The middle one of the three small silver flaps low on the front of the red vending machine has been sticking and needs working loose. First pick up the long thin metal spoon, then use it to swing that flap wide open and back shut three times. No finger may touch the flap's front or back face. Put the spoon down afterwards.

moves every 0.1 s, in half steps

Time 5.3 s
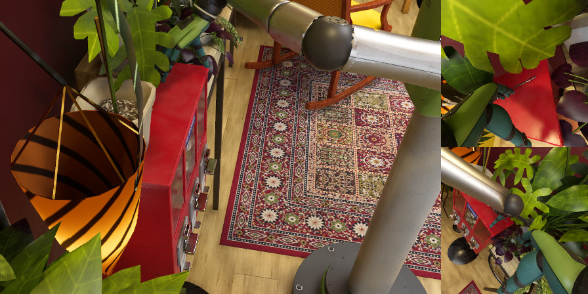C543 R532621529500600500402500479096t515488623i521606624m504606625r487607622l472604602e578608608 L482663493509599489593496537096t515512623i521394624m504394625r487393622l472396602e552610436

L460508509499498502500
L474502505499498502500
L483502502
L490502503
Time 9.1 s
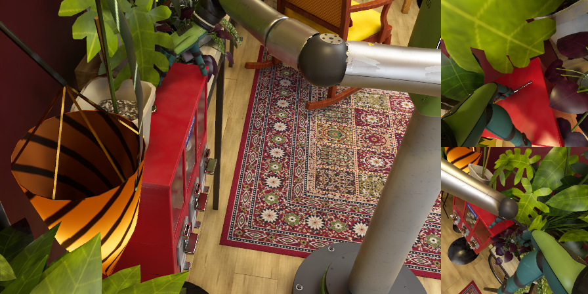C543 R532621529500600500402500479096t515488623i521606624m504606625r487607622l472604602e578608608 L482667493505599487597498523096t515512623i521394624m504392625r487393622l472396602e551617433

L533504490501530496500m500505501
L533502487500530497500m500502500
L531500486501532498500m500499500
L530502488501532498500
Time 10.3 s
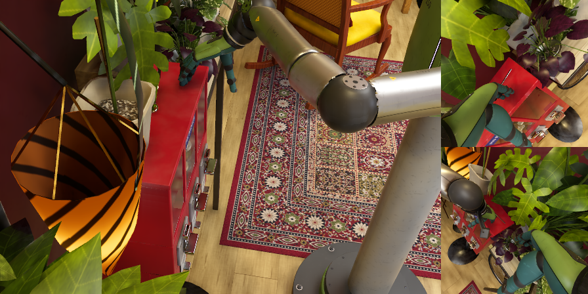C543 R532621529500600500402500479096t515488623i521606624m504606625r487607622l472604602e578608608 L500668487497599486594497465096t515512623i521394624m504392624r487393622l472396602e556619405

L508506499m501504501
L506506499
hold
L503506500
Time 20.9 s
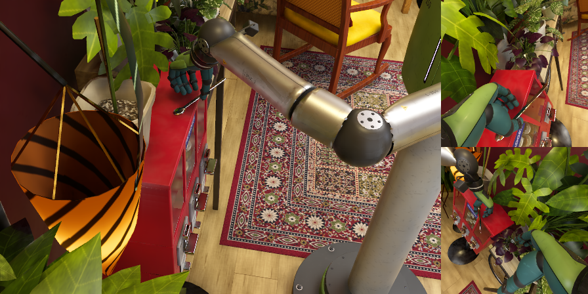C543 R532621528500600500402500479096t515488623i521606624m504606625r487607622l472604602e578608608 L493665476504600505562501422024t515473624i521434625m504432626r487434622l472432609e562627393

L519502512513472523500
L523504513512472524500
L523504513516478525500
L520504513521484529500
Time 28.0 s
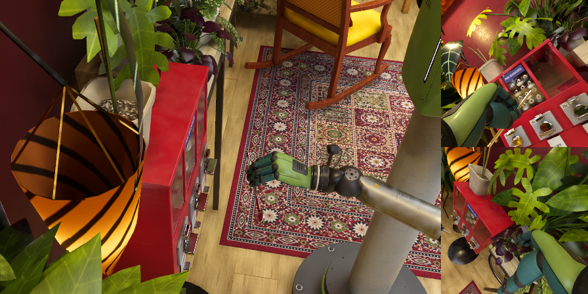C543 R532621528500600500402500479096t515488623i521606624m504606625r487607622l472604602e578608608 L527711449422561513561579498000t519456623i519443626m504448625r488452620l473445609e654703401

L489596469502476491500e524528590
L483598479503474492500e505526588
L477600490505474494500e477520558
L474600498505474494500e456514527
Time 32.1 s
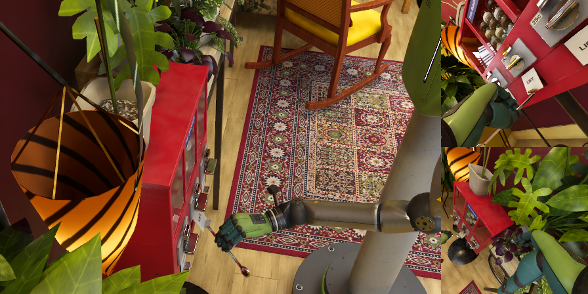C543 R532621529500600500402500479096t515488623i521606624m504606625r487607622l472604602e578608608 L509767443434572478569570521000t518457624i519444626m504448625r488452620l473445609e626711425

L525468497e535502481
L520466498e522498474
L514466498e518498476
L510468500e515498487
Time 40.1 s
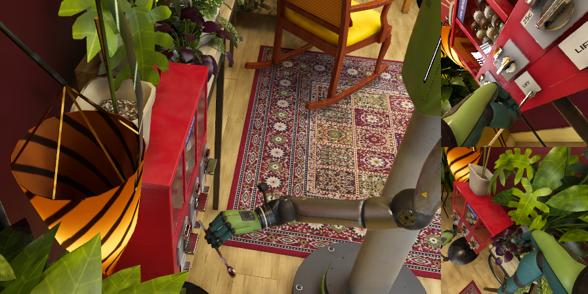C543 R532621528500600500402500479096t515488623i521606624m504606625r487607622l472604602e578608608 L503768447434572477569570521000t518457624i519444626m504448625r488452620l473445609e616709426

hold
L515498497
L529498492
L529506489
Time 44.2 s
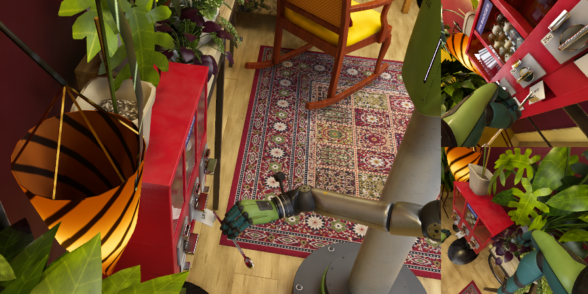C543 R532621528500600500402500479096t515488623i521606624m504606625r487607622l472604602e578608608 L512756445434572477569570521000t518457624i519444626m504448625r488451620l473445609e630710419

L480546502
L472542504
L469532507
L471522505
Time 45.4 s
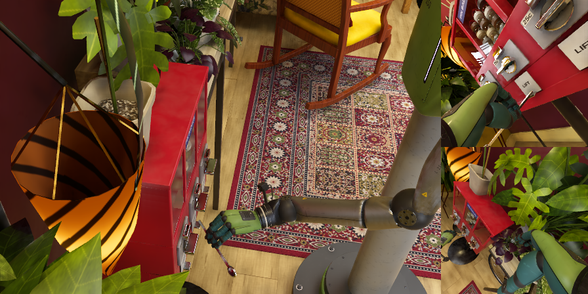C543 R532621529500600500402500479096t515488623i521606624m504606625r487607622l472604602e578608608 L503768447434572477569570521000t518457624i519444626m504448625r488452620l473445609e617709426

L503500500
L519496495
L537490488
L562476482500502500500
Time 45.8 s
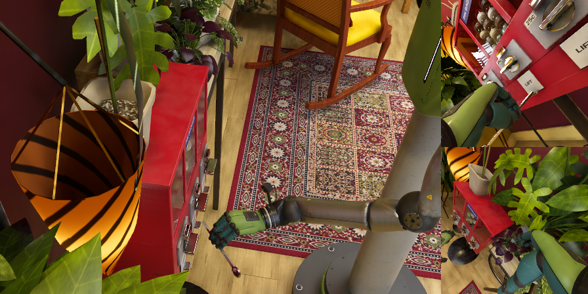C543 R532621529500600500402500479096t515488623i521606624m504606625r487607622l472604602e578608608 L507767446434572477569570521000t518457624i519444626m504448625r488452620l473445609e621710424

L578458482502506501500
L566432490504514501500
L543408500504520501500e562484429
L529396508503524502500e545478429
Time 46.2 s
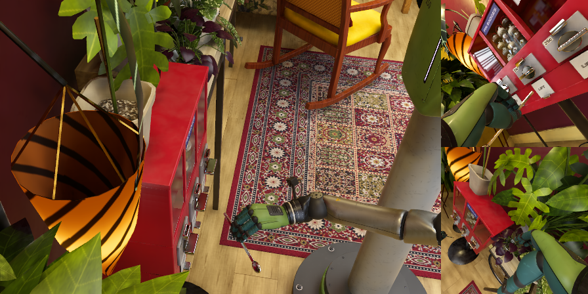C543 R532621529500600500402500479096t515488623i521606624m504606625r487607622l472604602e578608608 L519755444433572484570569517000t518457624i519444626m504448625r488452620l473445609e638708410

L527392511503524502500e534474430
L524394511503524502500e522470429
L521396512503526502500e511464427
L519396515502526501500e498460428
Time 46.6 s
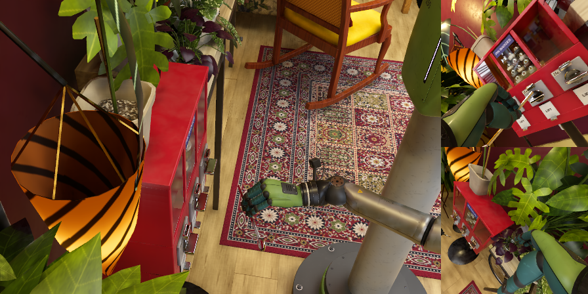C543 R532621529500600500402500479096t515488623i521606624m504606625r487607622l472604602e578608608 L526729447430571500571570504000t518457624i519444626m504448625r488452620l473445609e643702395

L515394519500526503500e481458430
L509396525498526503500e466456433
L505398529496528505500e454454439
L500400536495528504500e441452446
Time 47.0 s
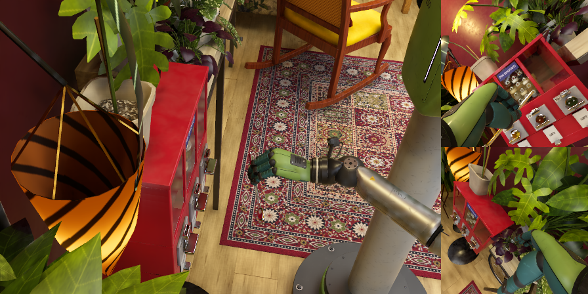C543 R532621528500600500402500479096t515488623i521606624m504606625r487607622l472604602e578608608 L528706453430570513569572489000t518457624i519444626m504448625r488452620l473445609e637692380

L495400539492528504500e430452453
L492400542491528505500e422450460
L491402544491528505500e419446467
L490400545491530505500e415442472
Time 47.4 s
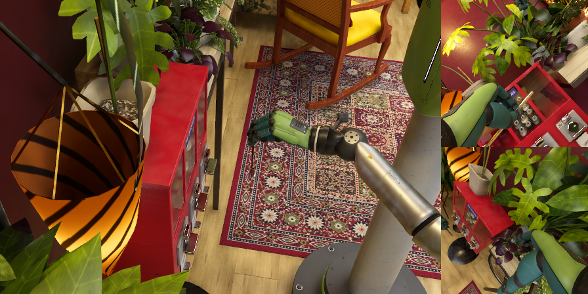C543 R532621528500600500402500479096t515488623i521606624m504606625r487607622l472604602e578608608 L527684462431568523562573470000t518457624i519444626m504448625r488452620l473445609e620681371

L488402544491530505500e418438479
L480402545491530505500e413434488
L467414545491528505500e413434498
L440438542492526504500
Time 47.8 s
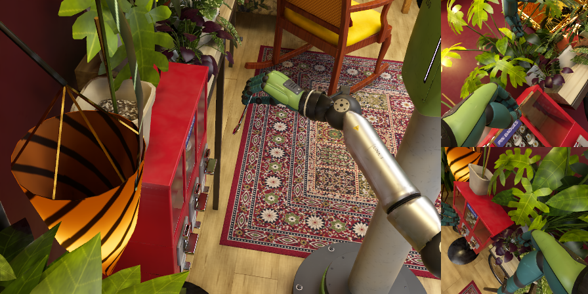C543 R532621529500600500402500479096t515488623i521606624m504606625r487607622l472604602e578608608 L523664472434568532551572452000t518457624i519444626m504448625r488452620l473445609e602668369

L412464538493524502500
L396486533495520504500
L395500527496516502500
L394506526496516502500
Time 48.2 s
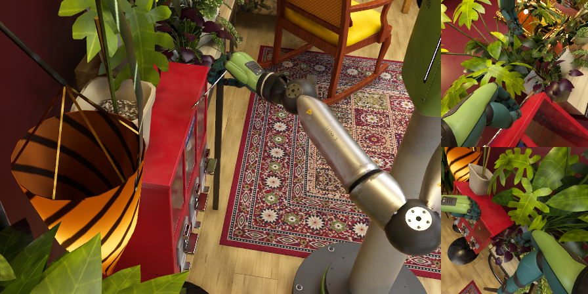C543 R532621528500600500402500479096t515488623i521606624m504606625r487607622l472604602e578608608 L503660480438568539541570442000t518457624i519444626m504448625r488452620l473445609e585658375

L395508525496514502500
L421512517498510503500
L451516510499506502500
L478522506
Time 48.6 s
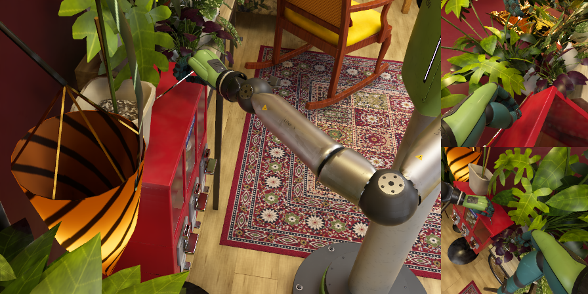C543 R532621529500600500402500479096t515488623i521606624m504606625r487607622l472604602e578608608 L486662484440568542535569437000t518457624i519444626m504448625r488452620l473445609e574648381

L490522503
L498516499
L500506500
hold
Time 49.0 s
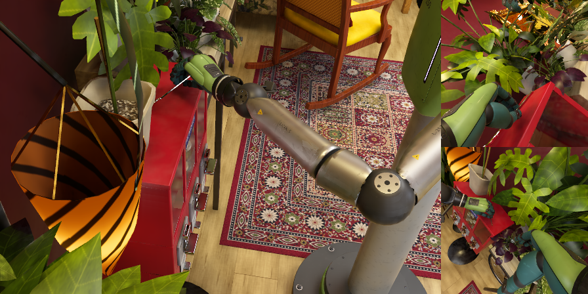C543 R532621528500600500402500479096t515488623i521606624m504606625r487607622l472604602e578608608 L485665485440568542535569437000t518457624i519444626m504448625r488452620l473445609e574649382

hold
hold
L500502500
L500506500
L500506500
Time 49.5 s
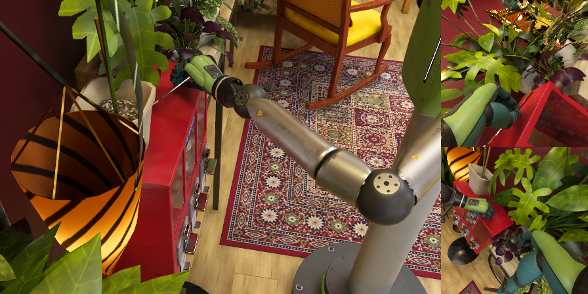C543 R532621529500600500402500479096t515488623i521606624m504606625r487607622l472604602e578608608 L485666485440568542535569437000t518457624i519444626m504448625r488452620l473445609e574650382

L500506500
L500506500
L500506500
L500506500
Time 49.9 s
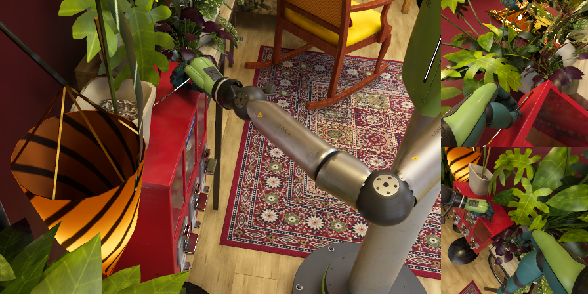C543 R532621529500600500402500479096t515488623i521606624m504606625r487607622l472604602e578608608 L485667485440568542535569437000t518457624i519444626m504448625r488452620l473445609e574651382

L500508500
L500500500
hold
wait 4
L500498500t499479490i501517493m500506497
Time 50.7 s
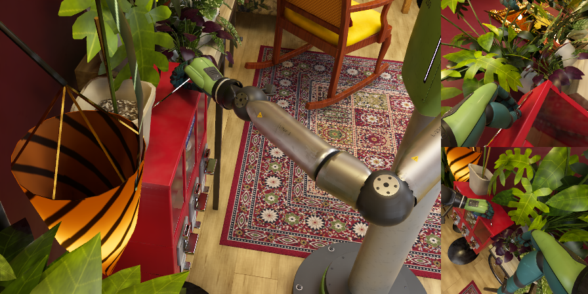C543 R532621529500600500402500479096t515488623i521606624m504606625r487607622l472604602e578608608 L485667485440568542535569437000t518457623i519444626m504448625r488452620l473445609e574651382

Lt499493497i500506498m500502499r500501500
L501496498t500501500i500499500m500499500r500499500
L501494498t500501500i500499500m500498500r500498500l500498500
L500494500t500501500i500498500m500498500r500497500l500497500
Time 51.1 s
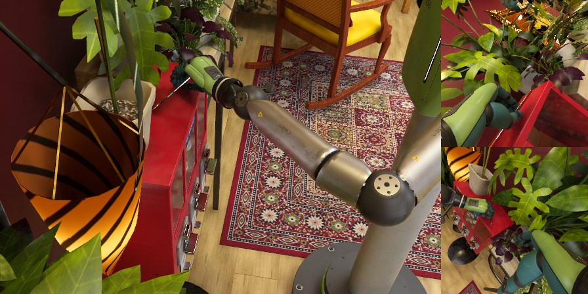C543 R532621529500600500402500479096t515488623i521606624m504606625r487607622l472604602e578608608 L485666484440568542535569437000t518459624i518442626m504447625r488452620l473445609e574650382

L502494501t499501500i500498500m500497500r500497500l500497500
L503494500t499505500i500495499m500494500r500492501l500494500
L501492498t498512500i501491499m500489500r500486501l500492501
L501490498t498517500i502487499m500485500r500482501l499486501
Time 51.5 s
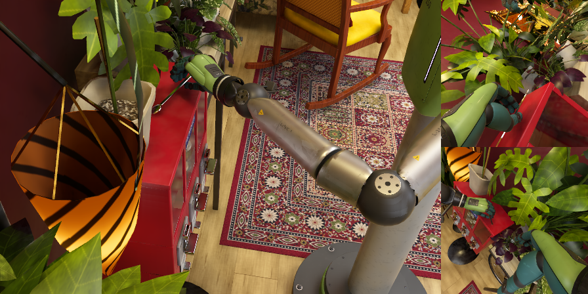C543 R532621528500600500402500479096t515488623i521606624m504606625r487607622l472604602e578608608 L485665484440568542535569437012t517465624i519436625m504440625r488442621l473438609e574649382

L501490498t498517500i502488500m500486500l500488501
L502486497m500490500r500489501l500489500
L505480496r500493500l500493499
L508476496
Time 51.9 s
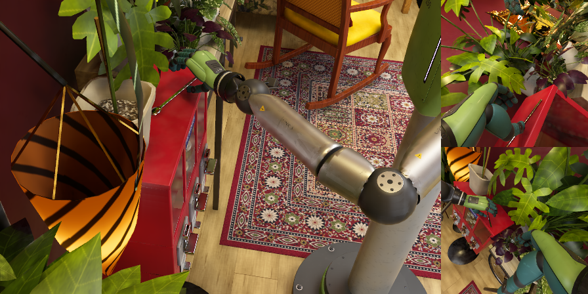C543 R532621529500600500402500479096t515488623i521606624m504606625r487607622l472604602e578608608 L486661484440568542535569437041t515481624i521425625m504425625r488426622l473423609e574647381

L515472494r500498500
L531472483
L546476473
L561480464
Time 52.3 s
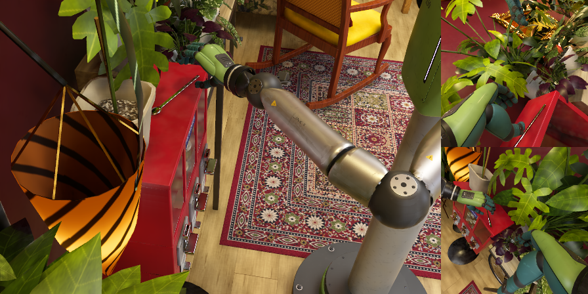C543 R532621529500600500402500479096t515488623i521606624m504606625r487607622l472604602e578608608 L491656481440568542535569437042t515482624i521424625m504424625r488424622l473422609e578645375

L569486460
L571490461
L568494462
L555496469
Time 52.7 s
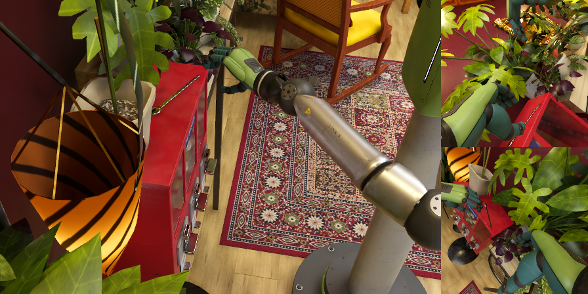C543 R532621529500600500402500479096t515488623i521606624m504606625r487607622l472604602e578608608 L507653472440568542535569437042t515482624i521424625m504424625r488424622l473422609e590644365

L540498478
L521500489
hold
hold
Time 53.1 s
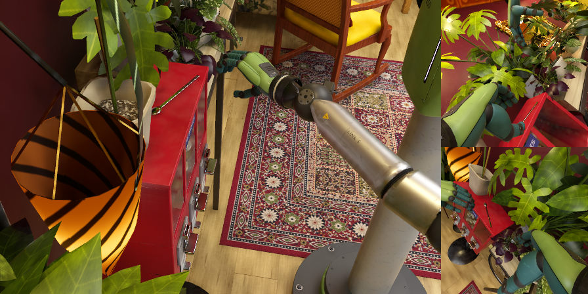C543 R532621529500600500402500479096t515488623i521606624m504606625r487607622l472604602e578608608 L513653469440568542535569437042t515482624i521424625m504424625r488424622l472422609e595643362

hold
hold
hold
hold
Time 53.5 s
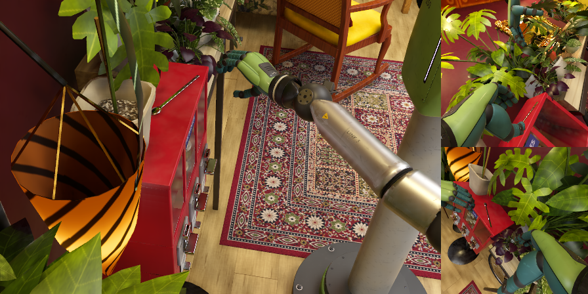C543 R532621529500600500402500479096t515488623i521606624m504606625r487607622l472604602e578608608 L513653469440568542535569437042t515482624i521424625m504424625r488424622l472422609e595643362

hold
hold
hold
hold
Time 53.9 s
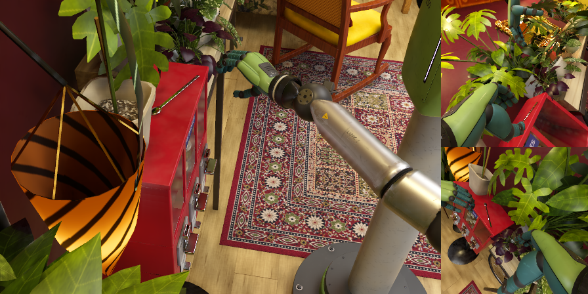C543 R532621529500600500402500479096t515488623i521606624m504606625r487607622l472604602e578608608 L513653469440568542535569437042t515482624i521424625m504424625r488424622l472422609e595643362

done
